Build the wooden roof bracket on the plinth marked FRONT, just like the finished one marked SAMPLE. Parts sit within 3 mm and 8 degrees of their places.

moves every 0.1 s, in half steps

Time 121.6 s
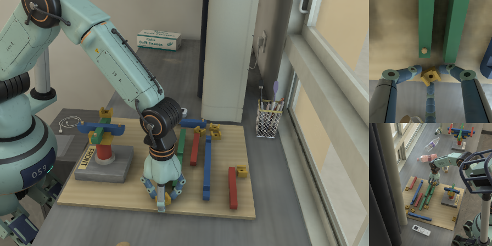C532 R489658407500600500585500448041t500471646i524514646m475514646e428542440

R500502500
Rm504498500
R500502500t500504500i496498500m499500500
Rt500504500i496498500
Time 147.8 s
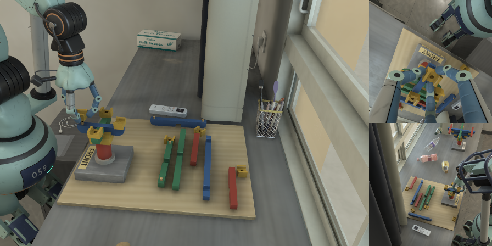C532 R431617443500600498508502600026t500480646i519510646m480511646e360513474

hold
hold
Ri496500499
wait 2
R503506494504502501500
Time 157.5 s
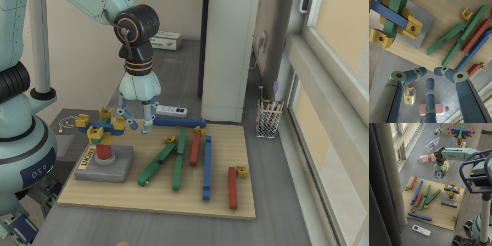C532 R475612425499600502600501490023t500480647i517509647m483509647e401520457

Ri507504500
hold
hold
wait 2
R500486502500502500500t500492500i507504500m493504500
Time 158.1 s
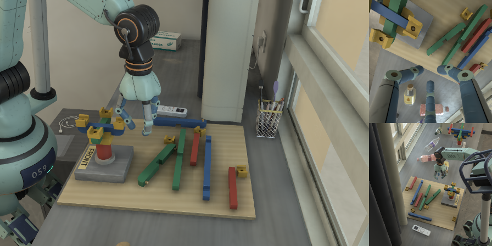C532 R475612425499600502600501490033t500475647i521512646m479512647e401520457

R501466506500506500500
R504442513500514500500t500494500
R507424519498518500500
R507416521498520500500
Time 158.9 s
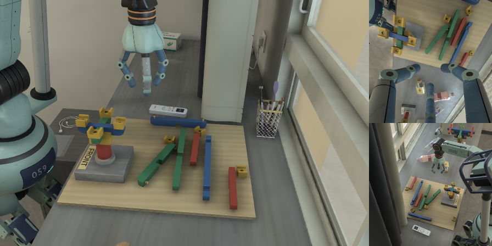C532 R478586432500600500594500467048t500468647i528516647m472516647e395517460

R506518513500514500500
R505548511500510500500
R503570508500508500500
R503584506500506500500
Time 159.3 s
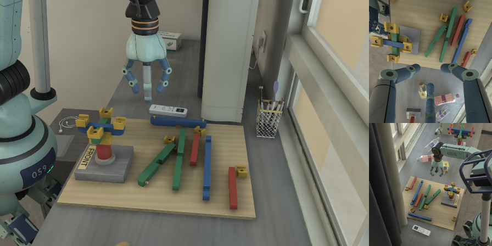C532 R479595434500600500591500459048t500468647i528516647m472516647e397518460

R503590505500504500500
R502594502500504500500
R500598502
R500598500
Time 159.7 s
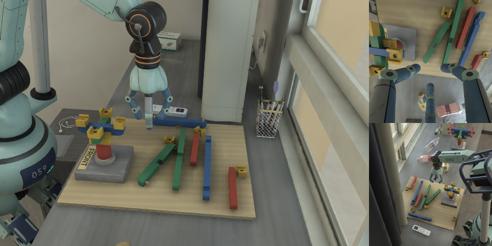C532 R479616435499600500590501456048t500468647i528516647m472516647e402520459

R502594500
R502590500
R500586502
R500576502
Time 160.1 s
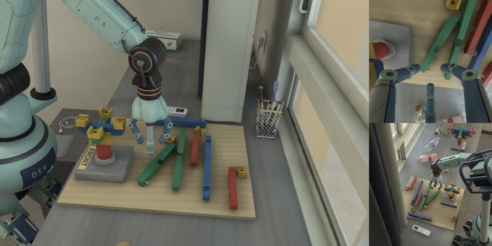C532 R479636435499600500590501456048t500468647i528516647m472516647e410524456

R500562500
R500546500
R498532500500502500500
R500520500
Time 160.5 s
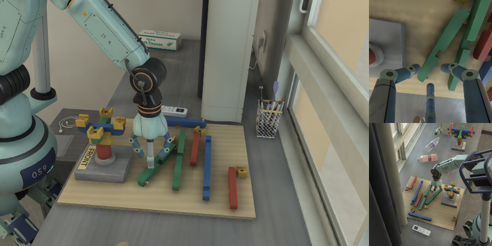C532 R479647435499600500590501456048t500468647i528516647m472516647e416528454

R500512500
R500506500
hold
hold
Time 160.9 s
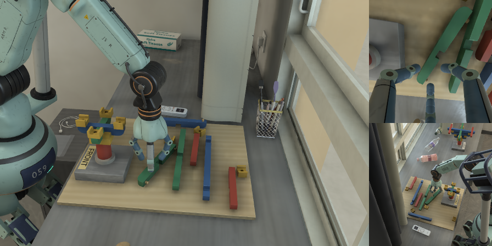C532 R479648435500600500590500456048t500468647i528516647m472516647e416528454

R502514500498500498500
R504528501
R504538503
R502540502
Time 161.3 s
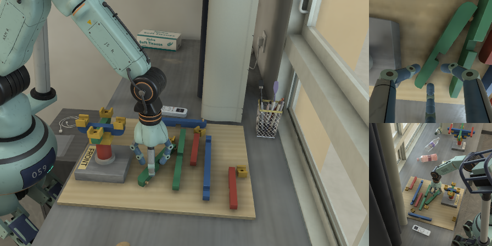C532 R480654435501600500590499456048t500468647i528516647m472516647e419530453

R500530500
R500518500
R500508500
R500502500
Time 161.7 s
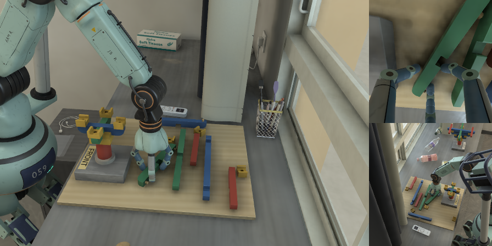C532 R480658435501600499590499456048t500468647i528516647m472516647e422532453

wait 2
Rt500512500i490494500m511494500
hold
Rt500507500i495497500m506497500
Rt500511494i485491492m517490491
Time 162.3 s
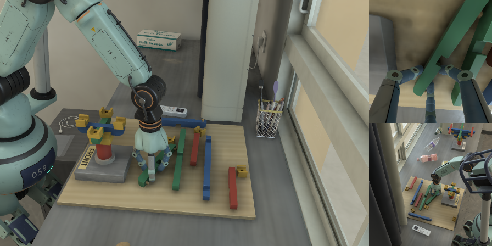C532 R480658435501600499590499456036t500475648i521513647m476514648e422532453

Rt500523487i473483481m531482479
Rt500529483i468479475m534479474
R500492500t500532481i476480480m523480481
R500474500t500533479i486479486m511480488
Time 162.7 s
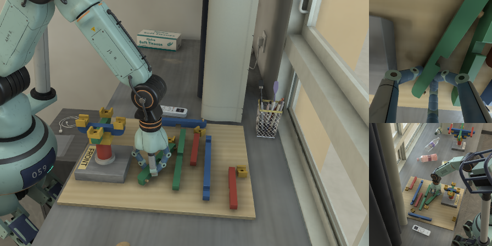C532 R480657435501600499590499456017t500476646i506511640m495511639e421532453

R500448500i487478486m510479489
R500422500t500531481i488477486m510478489
R500404502500498500500
R499394504500496500500i489476486m508477489
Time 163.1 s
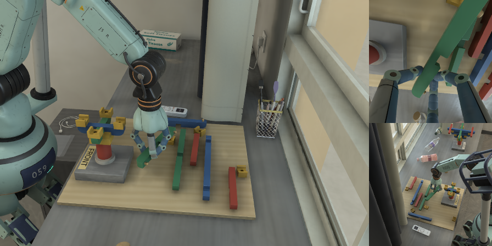C532 R480639436501600499590499457017t500475646i506511640m495511640e413526456

R499398510502490502500
R500404518502484502500i490476487m506477490
R498426526500478500500t500533480i491476487m505477490
R497458536500470500500i492476487m504477491
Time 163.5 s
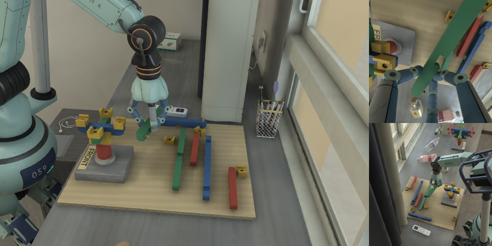C532 R479621440501600499595499469016t500474646i506510641m495510640e403520459

R498490542500464500500i493476488m504477491
R498514542500464502500i494475488m503477491
R498530542500464502500t500534479i495475488m502476491
R498540544502462500500m501476492
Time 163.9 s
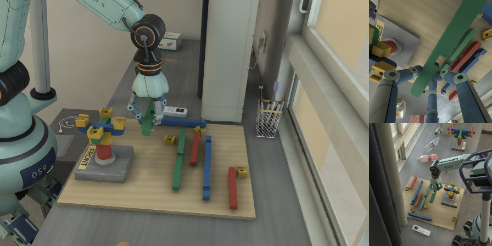C532 R479625449500600499600500497016t500474646i506509641m494509640e403520461

R498546544502462500500i496475489m500476493
R498550544500462500500t500533482i480484481m519484481
R498552544500464498500
R498556544502464498500
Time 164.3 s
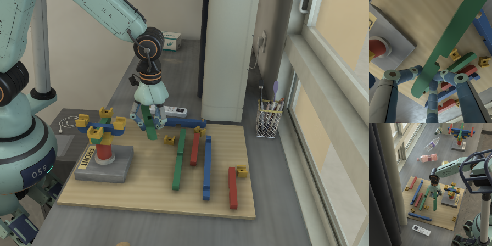C532 R478636459501600500597499525016t500474646i506510640m495510640e407522463

R498560544502462500500
R498562544500462500500t500531482m518482482
R499562540500464500500
R497558536500470500500
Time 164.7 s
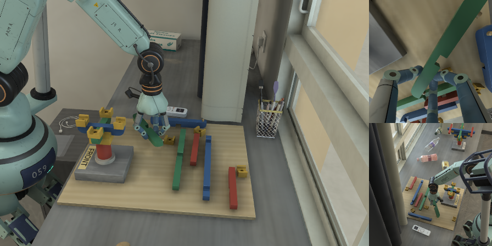C532 R478650468500600500586500550016t500475645i506510640m495510640e414525465

R499550524500480500500
R499534510502490498500
R500520502
R500512500500500500500
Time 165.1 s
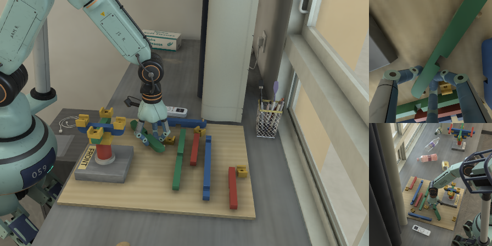C532 R478656470501600501583499556016t500475645i506510640m495510640e419528466

R500506500
R500502500
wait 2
Rt500517493i490490492m510490492
R500498500t500499500i499500500m501500500
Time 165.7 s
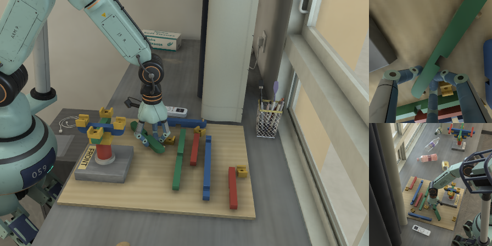C532 R478657470500600500583499556017t500474646i506510641m495511640e420529466

R502496500t500498500i502501500m498501500
R502496502t500496500i503502500m497502500
R502496502t500494500i511505502m489504502
R500496500t500492500i514505504m485505504
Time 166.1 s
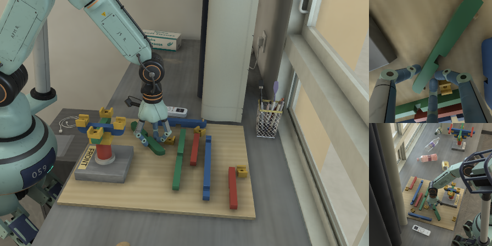C532 R478656471500600500583499556029t500468646i512514642m489513641e420529466

R500492500t500496500i515503504m484503505
R500490500t500501500i511502503m488502504
R500482500i507501502m492501503
R500478500t500502501i504501502
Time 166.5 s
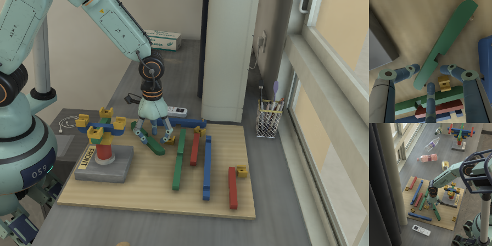C532 R478653471501600500583499556046t500467646i526516646m474516646e418527466

R500482500i503500501m497500501
R500490500
R500494500
hold
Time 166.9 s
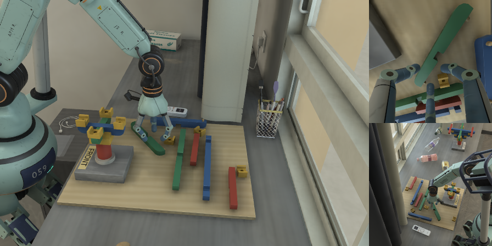C532 R478651471501600500583499556048t500467647i528516647m473516647e416526466

hold
hold
R497496504500514500500t500503499i497498499m503498499
R493490507500528500500t500508498i491495497m509495497
R491490509500536502500t500504499i496498499m504498499
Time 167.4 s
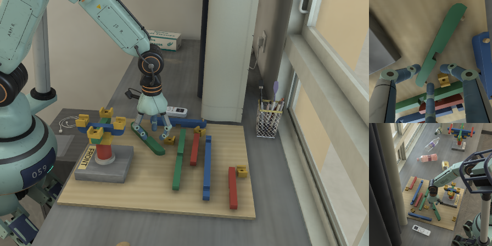C532 R477650471501600500588499547042t500470646i525515646m475514646e415526466

R491494509500538502500t500507498i491495497m509495497
R493496509500538500500t500497501i504502502m496502502
R491496509500536500500
R491496507500534500500
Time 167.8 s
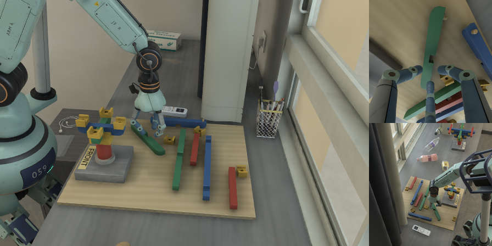C532 R476649473500600500598500521038t500472646i523513646m477513646e414525466

R491498507500534500500
R493498509500534500500m499501500
R493498509500534500500
R491498507500534500500
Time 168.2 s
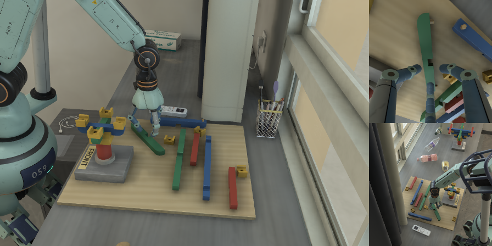C532 R474648475500600500600500496043t500470646i526515647m474515647e412524467

R491500507500534500500
R491500509502534500500
R493500509502534500500
R493502507500532500500
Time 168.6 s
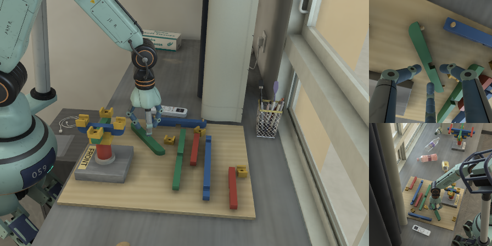C532 R472648477500600500595500470043t500470646i526515647m474515647e411523467

R493502507500528500500
R495502505500518500500
R498502502500510500500
hold
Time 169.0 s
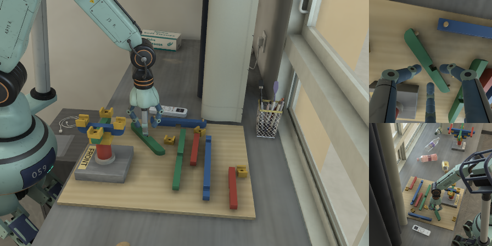C532 R471649478500600500590500456043t500470646i526515647m474515647e411523468

hold
R500512500500500502500
R500522502500502502500
R500522502
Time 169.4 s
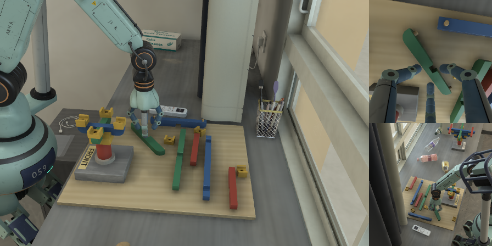C532 R471651478499600500589501455043t500470646i526515647m474515647e413524468

R498518502500502500500
R500514500
R500512500
R496506497
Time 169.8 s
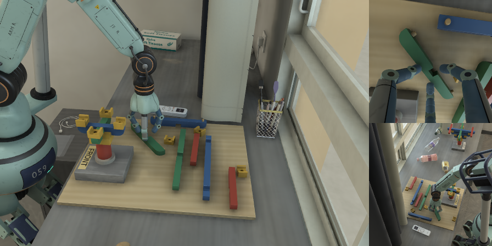C532 R471654478499600500589500454043t500470646i526515647m474514646e415525468

R491506495
R489508492
R487510492
R489512494t500499501m498500501
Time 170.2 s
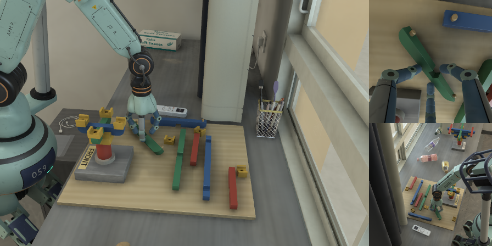C532 R468654477499600500589500454043t500470646i526515647m475515646e414525467

R491512495
R491508495m499501501
R489504492
R487494492m501500500
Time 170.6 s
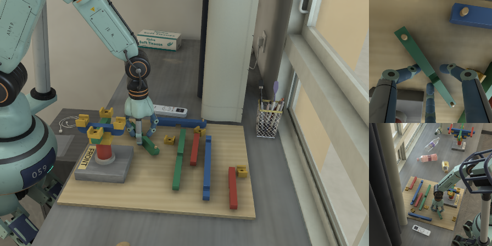C532 R466656475499600500589501454045t500469647i526515647m473515647e413525467

R487484492
R491474495
R496470497
R498476498
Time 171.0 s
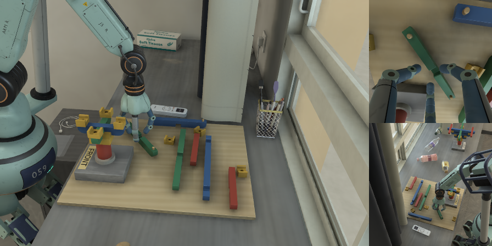C532 R464651474499600500589500454044t500470647i526515647m474515647e408522466

R500482498
hold
hold
hold
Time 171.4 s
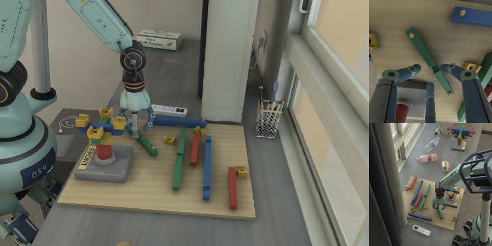C532 R464649474499600500589501454044t500470647i526515647m474515647e407521466

R499496504500486500500t500504499i496498499m504498499
R499492508500472500500t500511496i488493495m513493495
R498494512500464500500t500505498i495497498m506497498
R500496512500462500500t500511497i488493495m513493495
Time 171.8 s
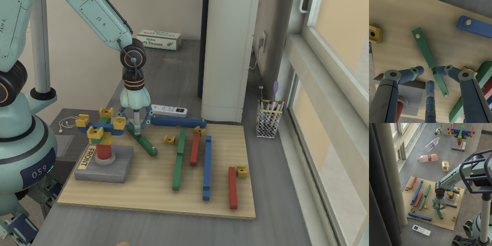C532 R464648475499600500595501470027t500477644i518510644m482510644e406521466

R501498510500464500500t500496502i505503503m495503503
R499498510500466498500m494503503
R499500510500466498500
R499500508500468500500
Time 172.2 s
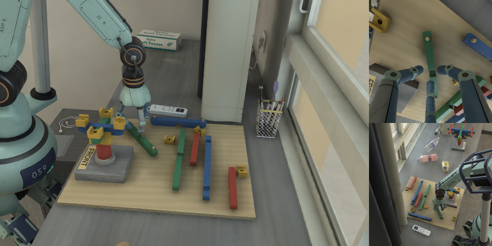C532 R464647478500600500600500497035t500474646i522513646m478512646e405521467

R499500508500468502500
R499500510500466500500
R501500510502466500500
R501500510502468500500
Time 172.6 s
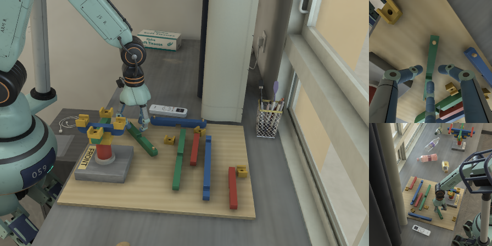C532 R464647480500600500598500522037t500473646i523513647m477513647e406521467

R499502510500466500500
R499502510500464500500
R499504508500468500500
R501504506500474500500
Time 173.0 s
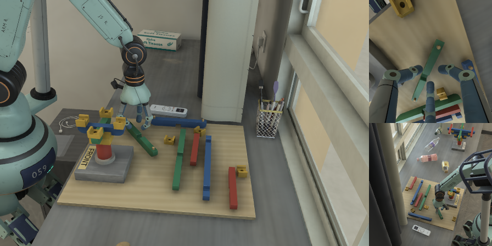C532 R464648482500600500589500546037t500473646i523513647m477513647e406521468

R499502506500482500500
R499502504500490498500
hold
hold
